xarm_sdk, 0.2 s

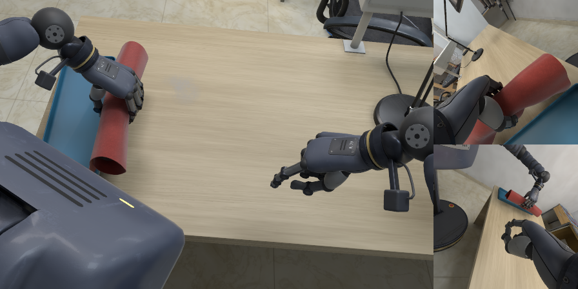R 454 -134 193, 0 0 -100, -17 99 0, 0, tips 33 78 94, 29 110 121, 5 40 64, -10 38 58, -22 37 55. L 455 288 102, 0 0 -100, -39 92 0, 37, tips 18 -11 124, 21 -65 126, 3 -60 127, -13 -63 123, -28 -81 109. Camera 30 -152 821, 53 26 -81, 52 -85 7
right.set_servo_cartesian([454.3, -134.5, 193.2, -179.9, 0.1, -170.2])
right.set_gripper_position(0)
right.move_thumb(32.9, 78.2, 94.1)
right.move_index(28.5, 109.8, 121.0)
right.move_middle(5.5, 40.1, 64.1)
right.move_ring(-9.6, 37.6, 58.3)
right.move_little(-21.9, 37.0, 54.7)
left.set_servo_cartesian([455.1, 288.2, 102.0, 180.0, -0.2, -156.9])
left.set_gripper_position(325)
left.move_thumb(17.8, -11.1, 123.7)
left.move_index(21.4, -65.4, 125.9)
left.move_middle(3.3, -60.2, 127.4)
left.move_ring(-13.1, -62.6, 122.7)
left.move_little(-28.0, -80.8, 109.4)

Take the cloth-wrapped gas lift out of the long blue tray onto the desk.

right.set_servo_cartesian([453.4, -135.4, 193.4, -179.9, 0.2, -170.1])
right.move_thumb(33.3, 78.5, 94.9)
right.move_index(29.0, 110.6, 121.1)
right.move_middle(5.5, 39.7, 64.1)
right.move_ring(-9.6, 37.7, 58.3)
right.move_little(-21.8, 37.0, 54.6)
left.set_servo_cartesian([482.6, 231.3, 104.0, 179.8, 0.0, -158.3])
left.set_gripper_position(192)
left.move_thumb(17.5, -44.8, 116.8)
left.move_index(20.1, -45.3, 119.0)
left.move_middle(4.4, -46.0, 121.2)
left.move_ring(-12.4, -56.0, 120.5)
left.move_little(-28.0, -80.4, 109.4)
